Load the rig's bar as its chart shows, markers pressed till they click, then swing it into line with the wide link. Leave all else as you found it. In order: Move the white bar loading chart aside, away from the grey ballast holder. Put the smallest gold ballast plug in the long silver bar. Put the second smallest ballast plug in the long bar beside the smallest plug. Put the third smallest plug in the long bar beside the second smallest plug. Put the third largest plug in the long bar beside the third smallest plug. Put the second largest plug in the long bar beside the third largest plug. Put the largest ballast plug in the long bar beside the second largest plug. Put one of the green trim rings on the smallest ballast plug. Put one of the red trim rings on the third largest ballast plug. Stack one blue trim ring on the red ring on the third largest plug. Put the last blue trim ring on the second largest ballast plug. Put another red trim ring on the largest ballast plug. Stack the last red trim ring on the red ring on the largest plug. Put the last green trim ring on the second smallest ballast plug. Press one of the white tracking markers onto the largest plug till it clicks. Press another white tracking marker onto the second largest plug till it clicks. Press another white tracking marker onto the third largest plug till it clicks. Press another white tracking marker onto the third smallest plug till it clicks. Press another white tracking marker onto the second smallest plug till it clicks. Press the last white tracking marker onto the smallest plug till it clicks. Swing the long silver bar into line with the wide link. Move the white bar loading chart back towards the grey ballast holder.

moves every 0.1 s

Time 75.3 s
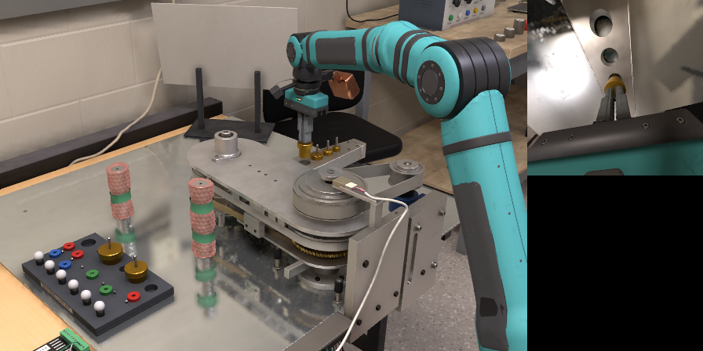C526 R522658611500600499435500576005

hold
hold
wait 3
R501498499
R501499499
R501501499
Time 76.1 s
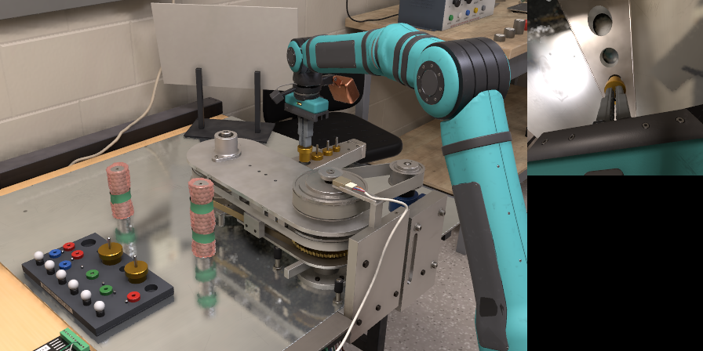C526 R522661611500600500435500576005

R501503499
R501504500
R501505500
R501505500
R501505499
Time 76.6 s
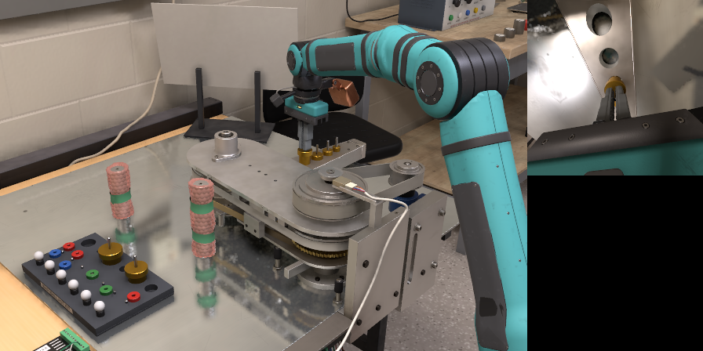C526 R522663611500600500435500576005

R501505499
R501505499
R501505499
R501505499
R501505499
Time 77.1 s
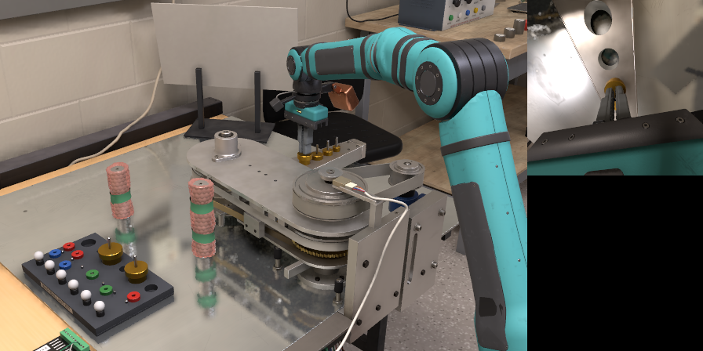C526 R522666611500600500435500576005

R501505500
R501505500
R501505500
R501504499
R501502499
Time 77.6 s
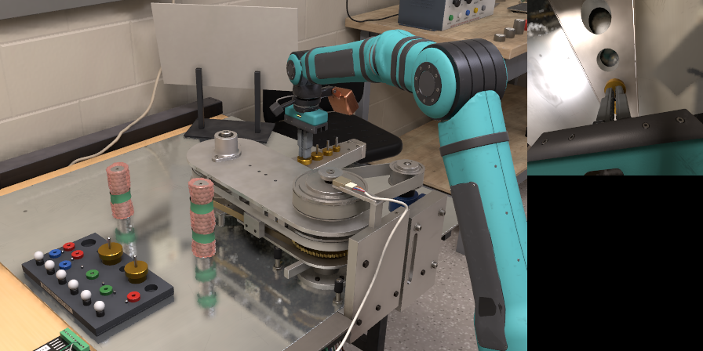C526 R522669611500600500435500576005

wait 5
R501499499
hold
hold
R501500499500500500515
hold
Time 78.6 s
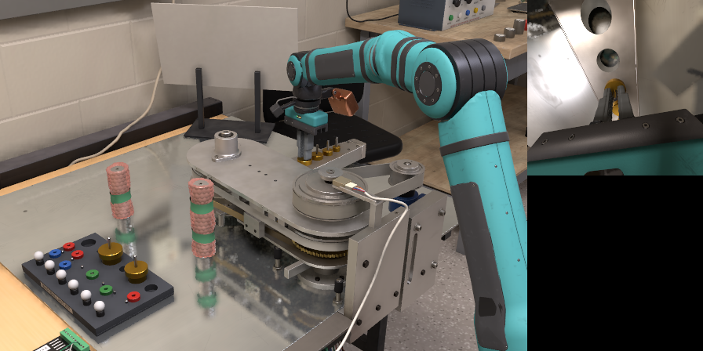C526 R522669611500600500435500576020

hold
hold
R501497500
R501495500
R501485500
R501470499
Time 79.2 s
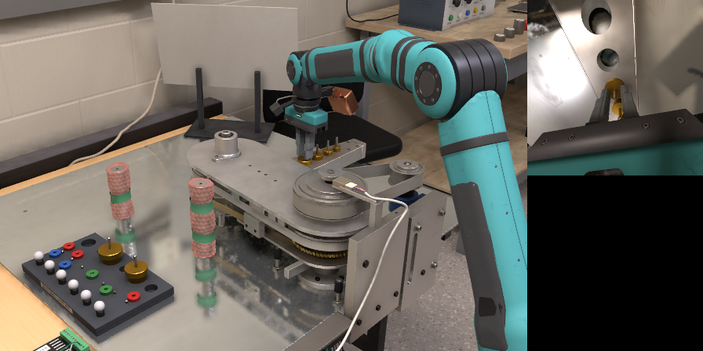C526 R522668611500600500435500576020

R500453496500501500500
R498439490500502500500
R496436479500503500500
R492439464500504500500
R489452450500504500500
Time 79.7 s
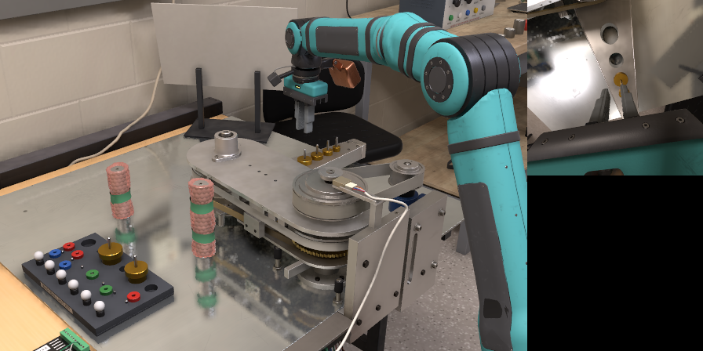C526 R520646604500600500438500578020

R485467438500504500500
R484481431500504500500
R483491428500504500500
R483496426500504500500
R482498426499504501500
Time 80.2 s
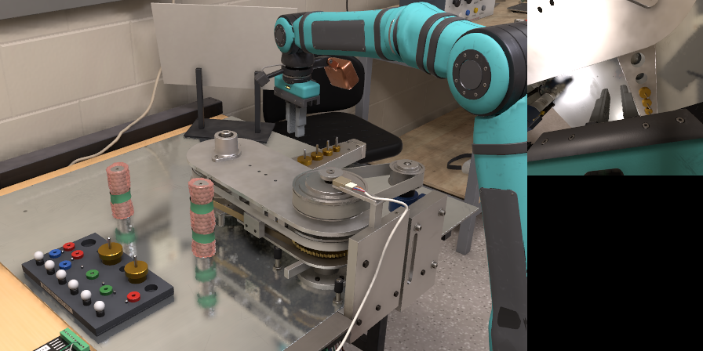C526 R514640577500600501442500582020

R480499426499504501500
R476499428499504501500
R471499429499504500500
R465498432500504500500
R459498436500504500500
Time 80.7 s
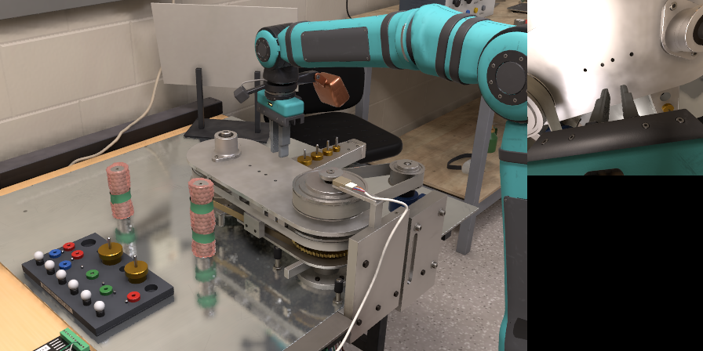C526 R505640553500600500446500584020

R453499441500504500500
R448498445499504500500
R444499449499504501500
R441499453499504501500
R439499455499504501500
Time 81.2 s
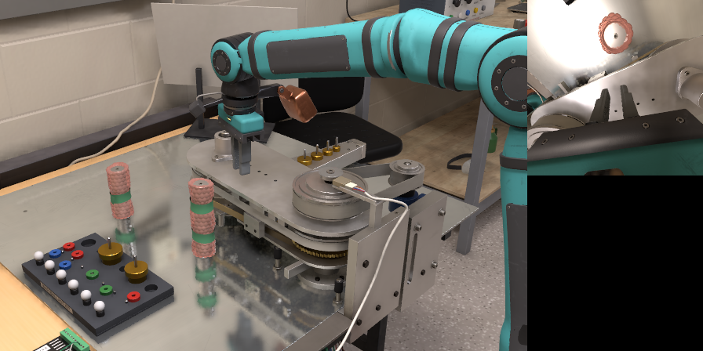C526 R485640531500600500451500587020

R437499456499504501500
R436499456499504501500
R437498456500504501500
R437499456500504500500
R437500457500504500500
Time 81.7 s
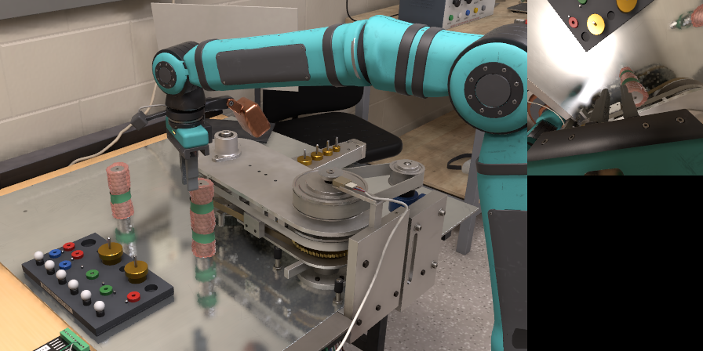C526 R461640514500600500456500590020

R437502457499504501500
R441512460499504501500
R448527464499504501500
R459544471500504501500
R471556480500504501500
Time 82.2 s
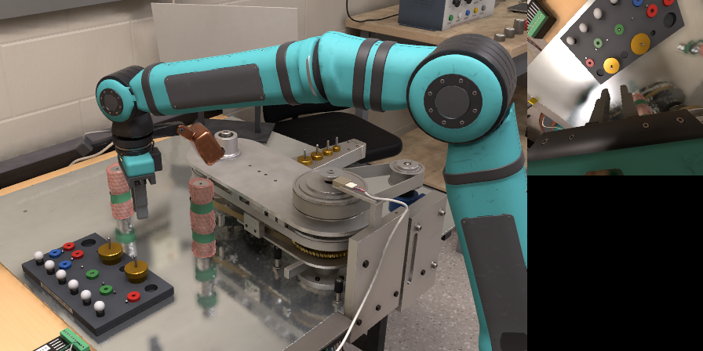C526 R439647499500600500461500592020

R483557488500504501500
R492548494
R497534497
R499520498
hold
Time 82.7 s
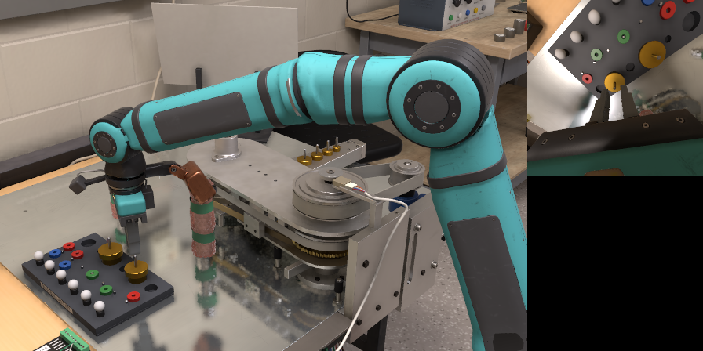C526 R435665496500600500465500594020

R501504499
hold
hold
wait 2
R501501500
R501505500
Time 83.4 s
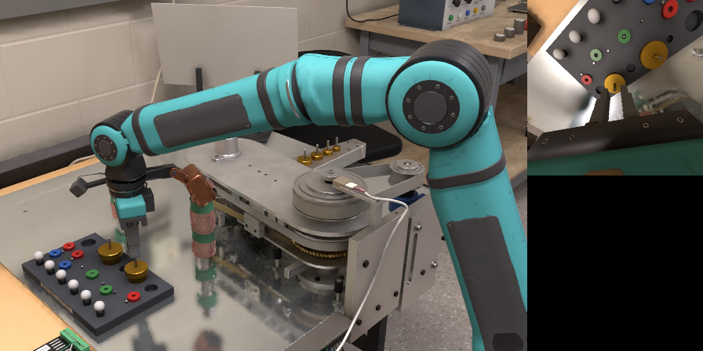C526 R435666496500600500465500594020

R502512499
R502518499
R502519499
R501516499
hold
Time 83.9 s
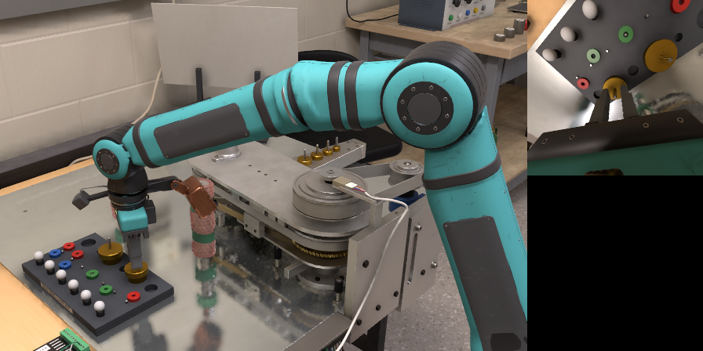C526 R435673496500600500465500594020

R501504500
R501501500500500500500
hold
R501499499500500500480
hold
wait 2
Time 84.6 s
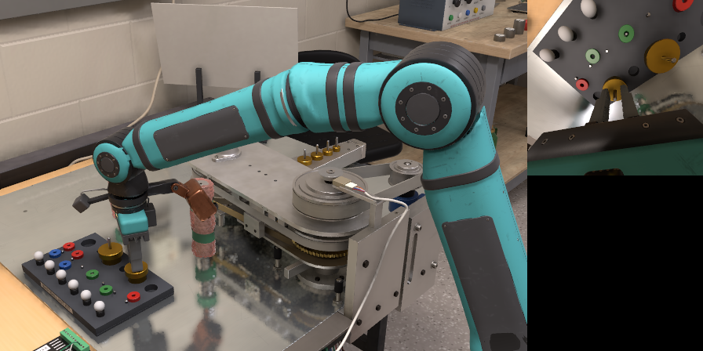C526 R435674496500600500465500594020

hold
hold
hold
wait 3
R501496500
R501491500
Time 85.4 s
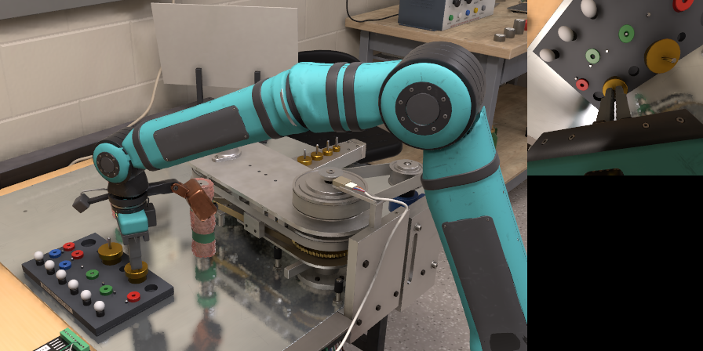C526 R435674496500600500465500594005

R501477500
R502460501500499500500
R504443503500498500500
R506432506500497500500
R510427512500496500500
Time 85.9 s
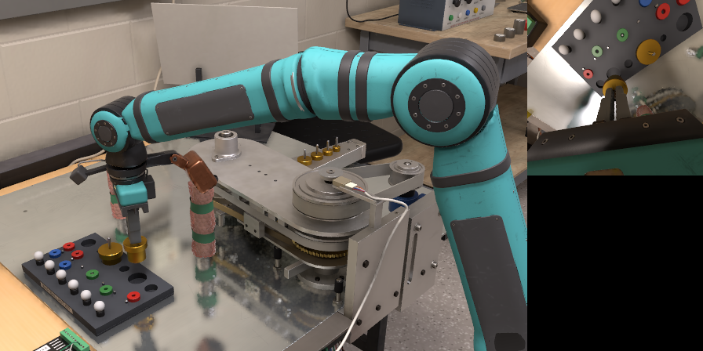C526 R436657497500600500463500593005

R514426518500496500500
R520430525500496500500
R525435531500496500500
R530441537500496501500
R534447543500496501500
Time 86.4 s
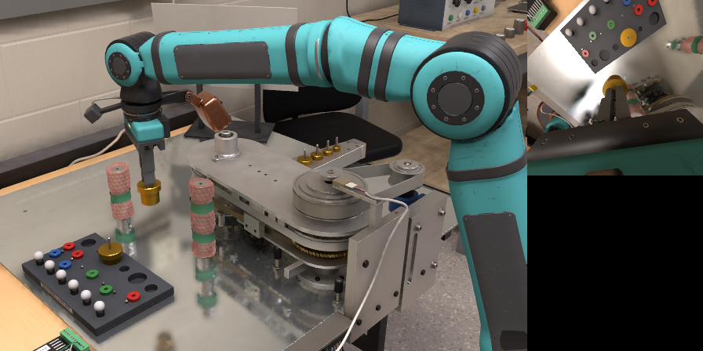C526 R443634507500600500458500591005

R538455548500496500500
R540463552501496500500
R543470555501496500500
R544475557501496500500
R546481559500496500500
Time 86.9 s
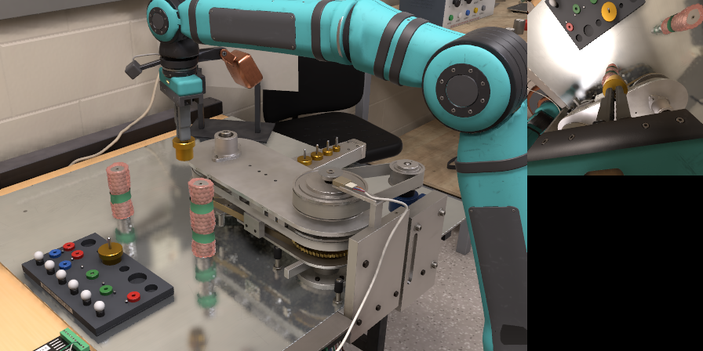C526 R459620529500600500452500588005

R546486560500496500500
R546491560500496500500
R547494560501496500500
R547497560501496500500
R547500560501496500500
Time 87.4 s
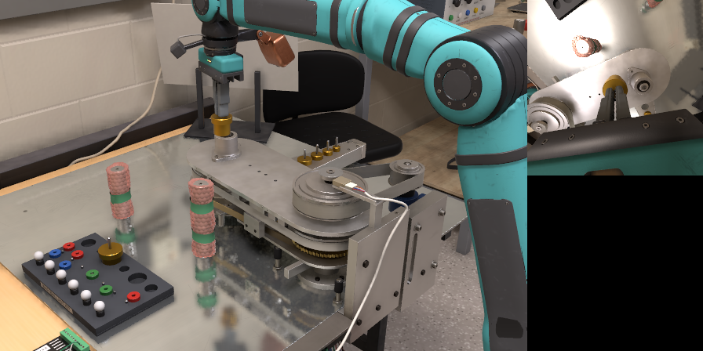C526 R476617553499600499447500585005

R547503560501496500500
R547506560501496499500
R546510560501496499500
R545515559500496499500
R544521558500496500500
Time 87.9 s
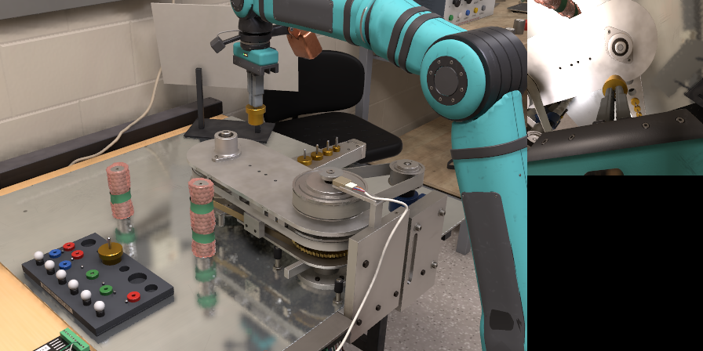C526 R493621576500600500443500582005

R543526556500496500500
R541534552500496500500
R538541548501496500500
R533551542501496500500
R528557536501496500500
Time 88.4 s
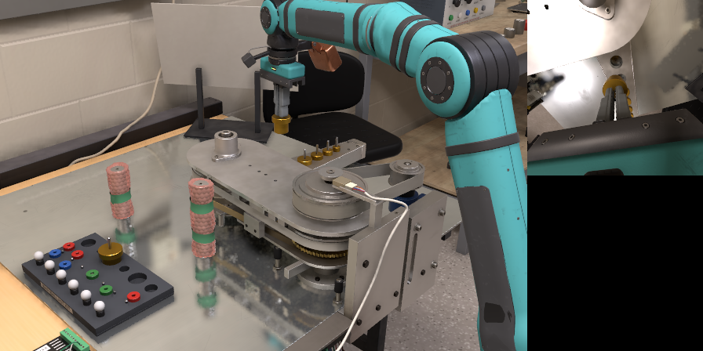C526 R507636596500600500438500579005

R521562527500496500500
R516563519500496500500
R510554510
R506543504
R503526501
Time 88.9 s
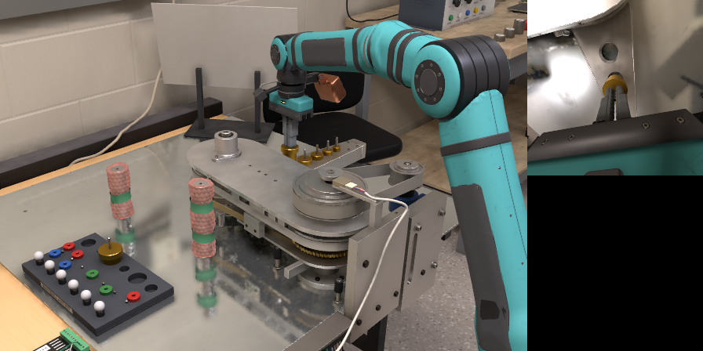C526 R512658602500600499435500576005

R502514500
hold
hold
hold
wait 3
R501499500
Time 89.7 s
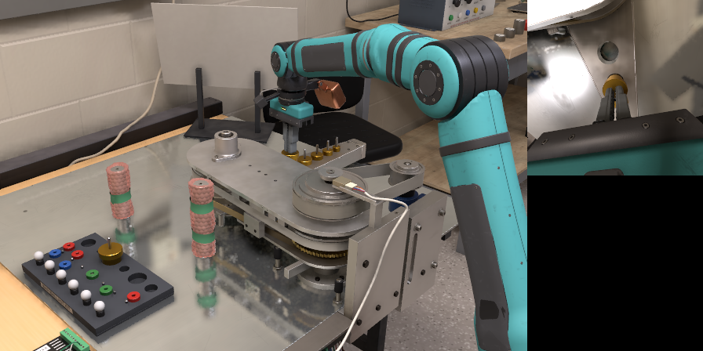C526 R512661602500600500435500576005

R501500500
R501502500
R501503500
R501504499
R501505499
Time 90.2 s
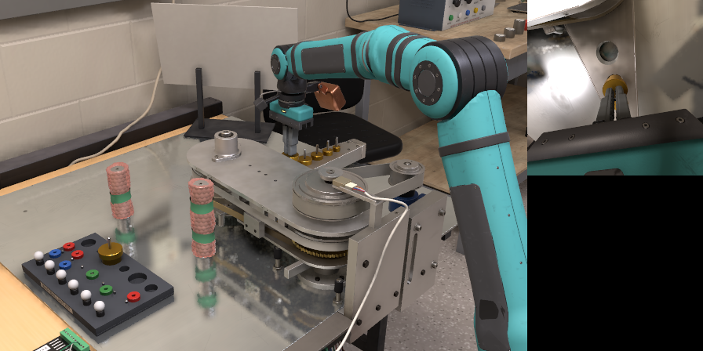C526 R512663602500600500435500576005

R501505499
R501505499
R501505499
R501505499
R501505500
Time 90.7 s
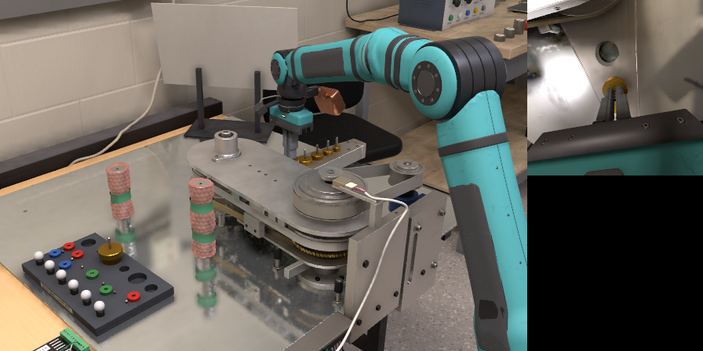C526 R512666602500600500435500576005

R501505500
R501505500
R501505499
R501505499
R501503499
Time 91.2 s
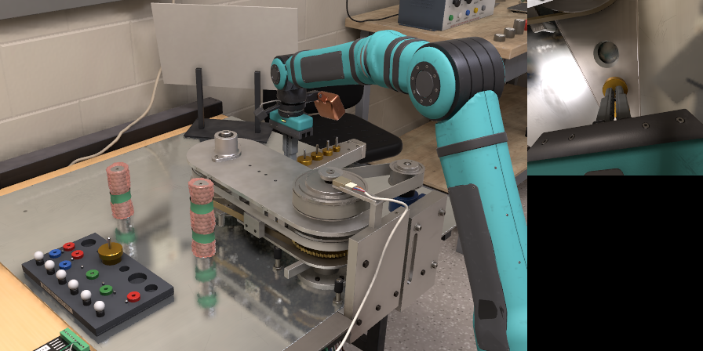C526 R512669602500600500435500576005

hold
hold
hold
R501500499500500500515
hold
hold
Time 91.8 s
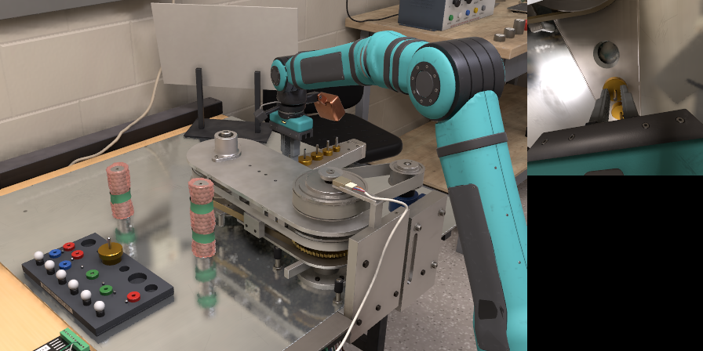C526 R512670602500600500435500576020

R501499500
R501497500
R501495500
R501485499
R501469499
R497452496500499500500
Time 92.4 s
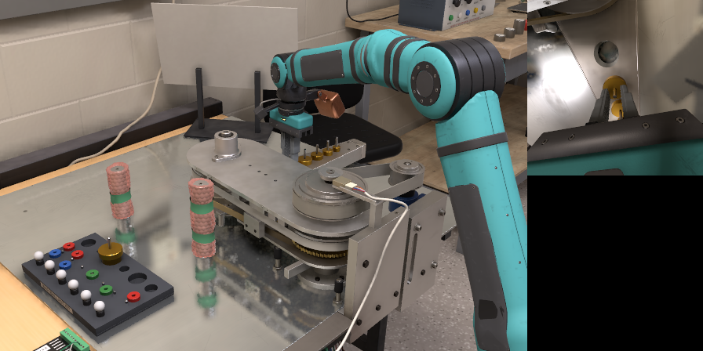C526 R512666602500600500435500576020

R492439491500498500500
R483435482500497500500
R474437473500497500500
R464444464500497500500
R457454458500497500500
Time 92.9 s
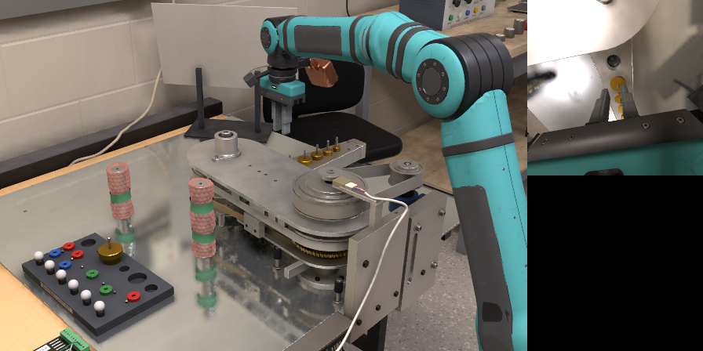C526 R506646597500600500433500574020

R452463453500497500500
R449470450500497501500
R447477448500497501500
R446482447499497501500
R446487446499497500500
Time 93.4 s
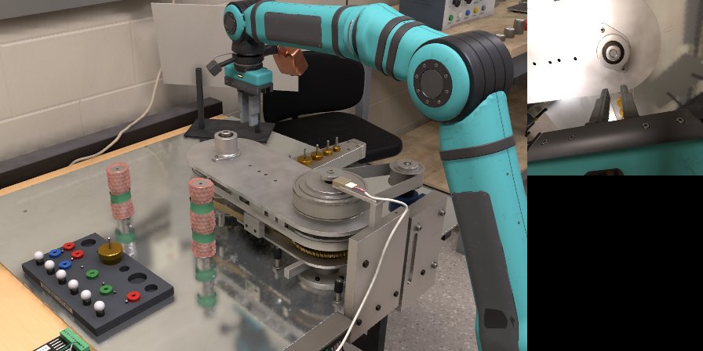C526 R485632577500600500430500571020

R445490446499497500500
R445494446500497500500
R445496445500497501500
R445498445500497501500
R445500445499497501500
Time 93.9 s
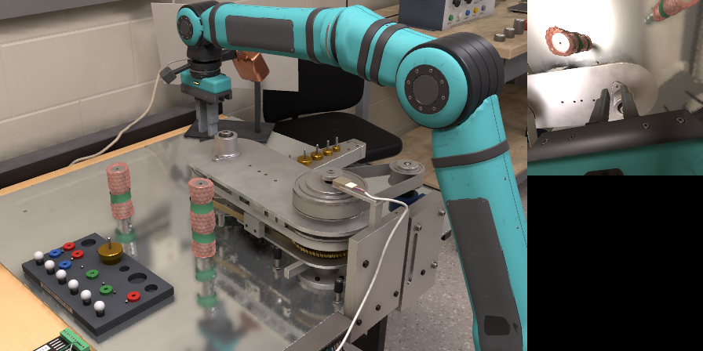C526 R464630556500600500427500569020

R444503446499497501500
R445506446499497500500
R445510446500497500500
R446514446500497500500
R447519448500497501500
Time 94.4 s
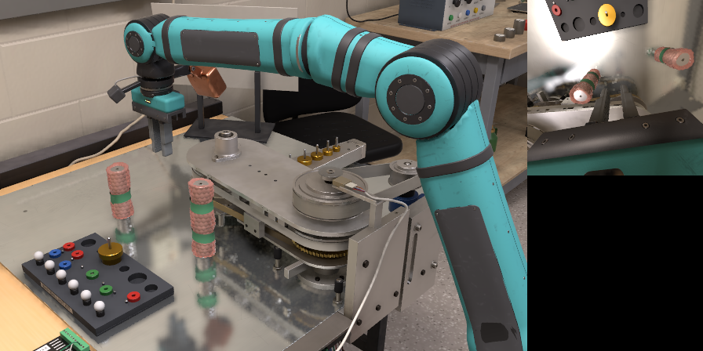C526 R442633535501600500424500566020

R449525449500497501500
R452533453499497501500
R456542456499497501500
R463550463499497501500
R471557471500497501500
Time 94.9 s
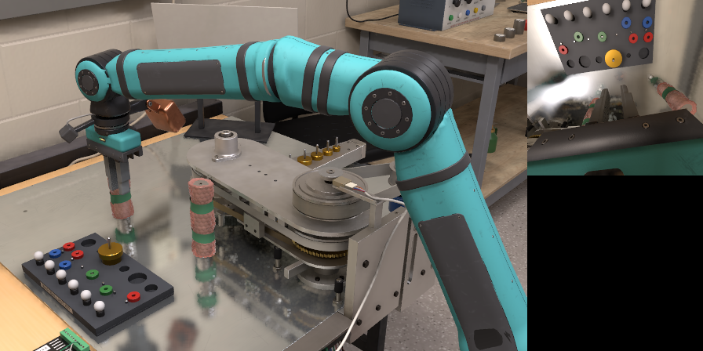C526 R424647517500600500422500562020

R481556480
R489547488
R496534494500499500500
R499520497
R501510498
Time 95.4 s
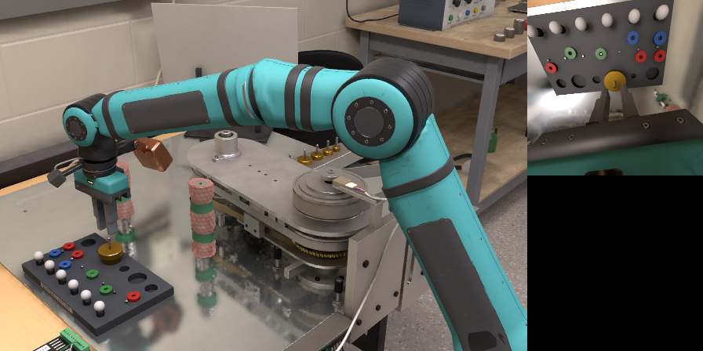C526 R419664512500600500421500561020

R501503499
hold
hold
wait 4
R501497499
hold
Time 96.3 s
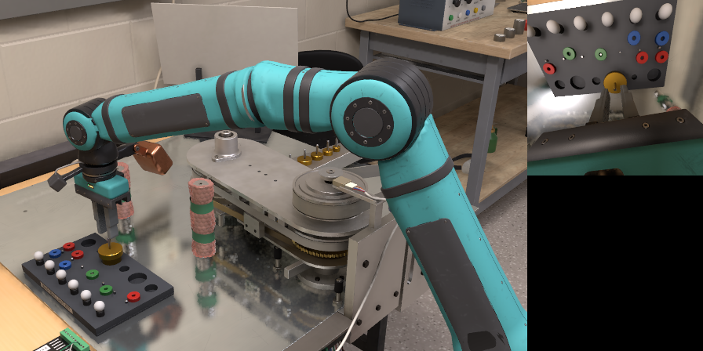C526 R419666511500600500420500561020

hold
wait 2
R501501500
R501505500
R501513500
R501519500
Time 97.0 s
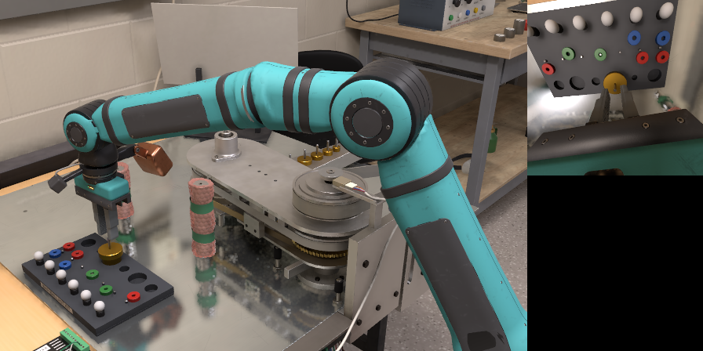C526 R419667511500600500420500561020

R501519500
R502516499
R501510499
hold
hold
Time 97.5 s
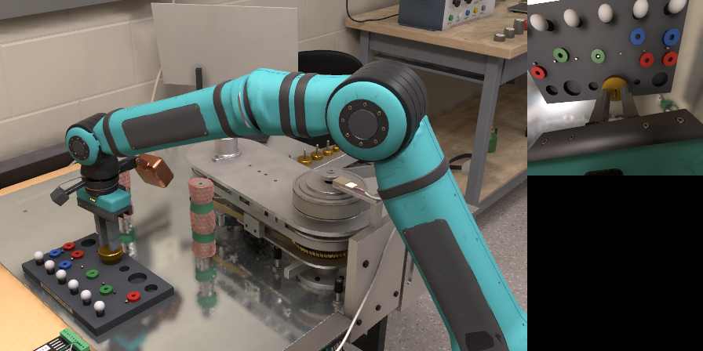C526 R419674511500600500420500561020

hold
R501499500500500500480
hold
hold
hold
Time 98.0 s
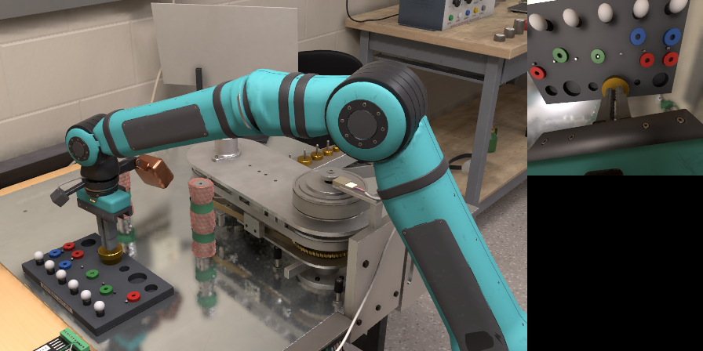C526 R419674512500600500420501561005

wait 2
R501496499
R501491499
R502476500
R502458500
R505440503500501501500
R507427505500502501500
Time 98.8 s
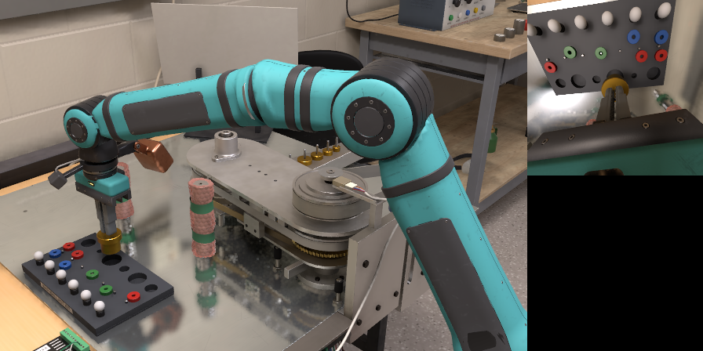C526 R419662512500600500421500561005

R512422510500503501500
R517422515500503500500
R524427522500503500500
R530431528
R537438534500503500500
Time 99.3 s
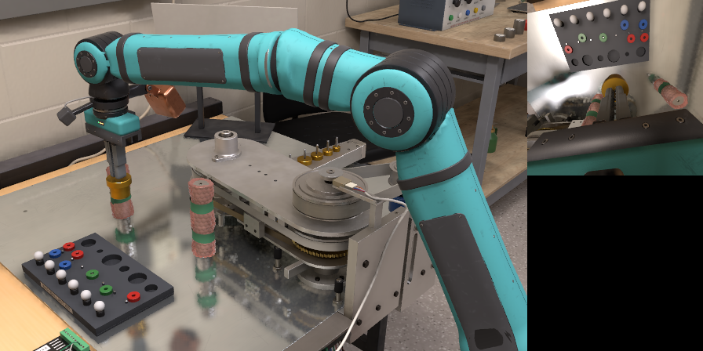C526 R427635520500600500423500564005

R543445539
R548454544500503500500
R552462547
R554471550501503500500
R556479552501503500500
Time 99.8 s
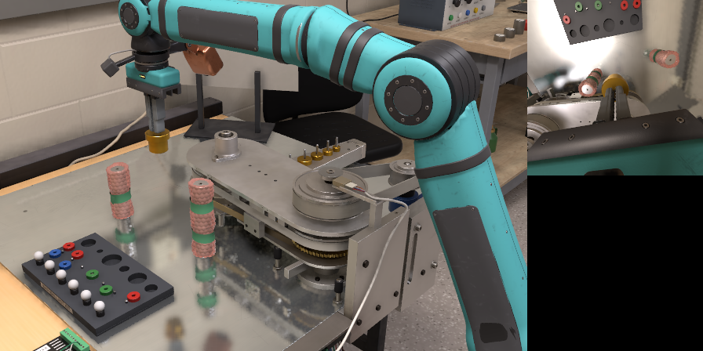C526 R445619538500600499425500567005

R557485553501503500500
R558489553500503500500
R558493554500503500500
R559496554
R559497554500502500500
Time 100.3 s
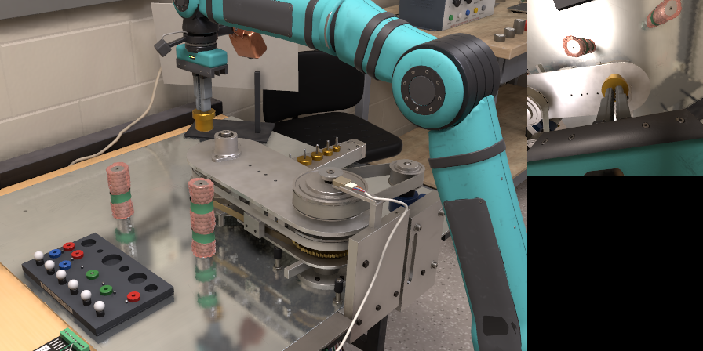C526 R467617559500600499428500569005

R559498554501503500500
R558498554501503500500
R558499554501503500500
R557505553500503500500
R554515550
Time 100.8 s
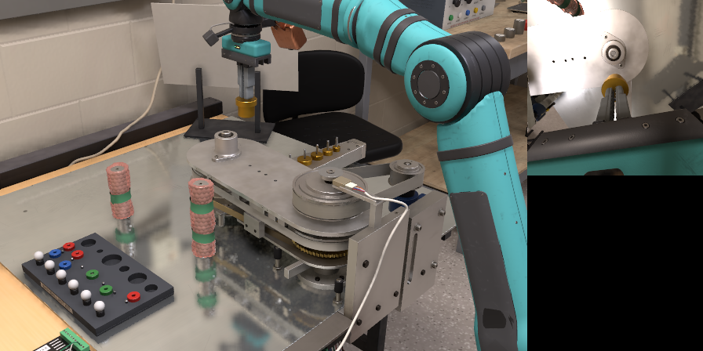C526 R488618580499600499431500572005

R545532542500503499500
R535550532501503499500
R524564522
R517571514501502500500
R511573508500502500500
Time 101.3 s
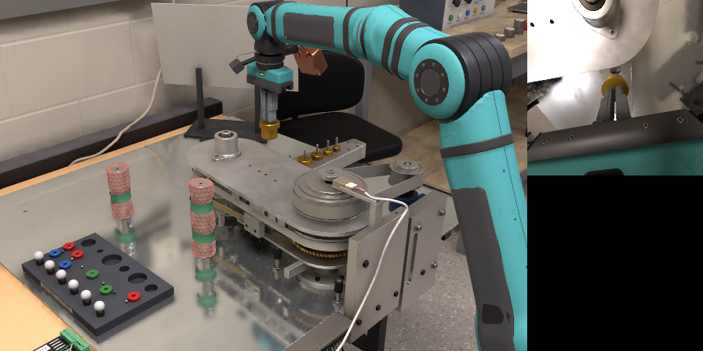C526 R500639592500600500433500574005

R507570504500503500500
R504559501
R502544500
R502527499
R501514499
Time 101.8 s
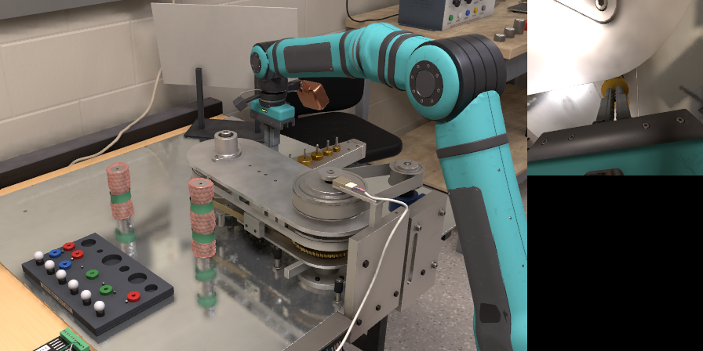C526 R501659593500600500435500576005

hold
hold
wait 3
R501498500
hold
R501500500
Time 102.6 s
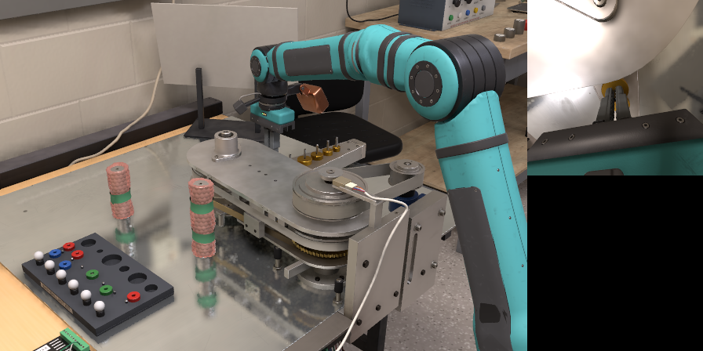C526 R501661593500600500435500576005

R501502500
R501504499
R501504499
R501504499
R501504500
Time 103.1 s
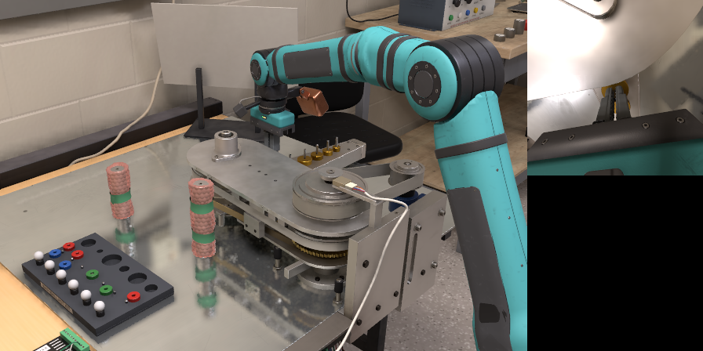C526 R501663593500600500435500576005

R501505500
R501505500
R501505499
R501504499
R501504499
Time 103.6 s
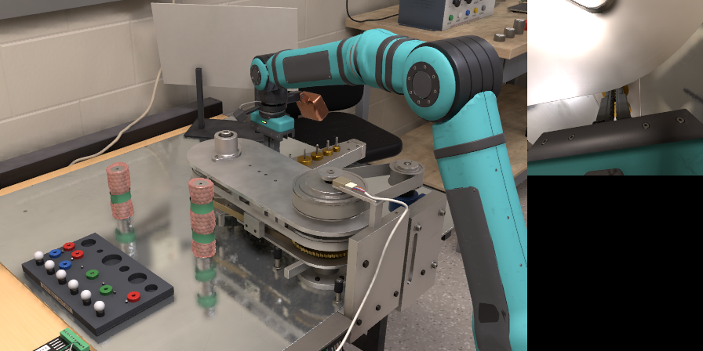C526 R501666593500600500435500576005

R501504499
R501504499
R501504499
R501503500
hold
